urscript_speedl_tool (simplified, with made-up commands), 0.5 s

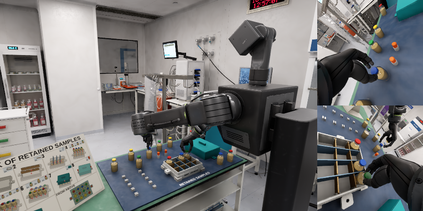R 178 522 1043, 0 100 0, -98 0 22, 18, tips 13 23 105, 20 53 105, 5 54 106, -8 34 52, -18 33 47. L -60 524 1104, 0 100 0, -22 0 -98, 26, tips 12 -20 105, 20 -59 105, 5 -58 106, -8 -34 56, -18 -33 50. Base. Camera 1515, 0 22 98, 100 -1 0

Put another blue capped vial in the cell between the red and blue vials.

right: speedl(in_tool([0.001, -0.006, -0.024, 0.00, 0.00, -0.06]), a=5)
right: rq_move(174)
right: set_thumb([0.000, -0.014, 0.001])
right: set_index([0.002, 0.013, 0.002])
right: set_middle([0.000, 0.015, 0.001])
right: set_ring([0.000, 0.000, 0.000])
right: set_little([0.000, 0.000, 0.000])
left: speedl(in_tool([-0.001, 0.000, 0.006, 0.00, 0.00, 0.00]), a=5)
left: rq_move(244)
left: set_thumb([0.000, -0.004, -0.002])
left: set_index([-0.001, 0.009, 0.000])
left: set_middle([0.000, 0.005, -0.001])
left: set_ring([0.000, 0.000, 0.000])
left: set_little([0.000, 0.000, 0.000])
set_base([0.000, 0.000, 0.000])
